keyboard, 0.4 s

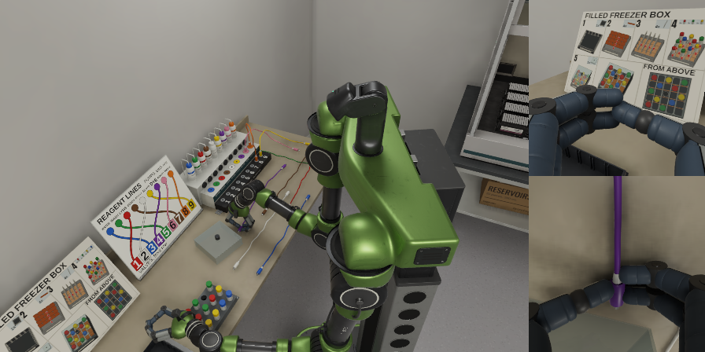R -199 1323 1143, -3 99 -12, 96 -1 -28, 4, tips 0 -11 125, 12 10 128, -12 11 130. L -460 1168 635, -100 2 8, 8 7 99, 0, tips 0 5 128, 12 -4 131, -12 -4 131. Base. Camera 2121, -5 67 74, 100 7 0

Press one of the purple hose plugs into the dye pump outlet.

R> r23 x4
